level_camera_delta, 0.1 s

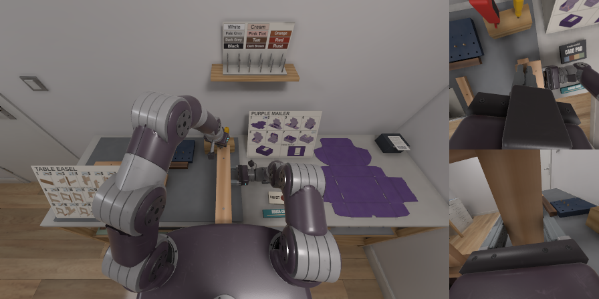R -3 785 425, -100 1 0, 0 -1 100, 70. L -19 629 502, 14 92 36, 93 0 -36, 6. Base. Head -1 53. Camera 922, 0 80 60, 100 0 0

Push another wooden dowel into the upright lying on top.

R499500500500500500490 L500507498499500500494 B500500500
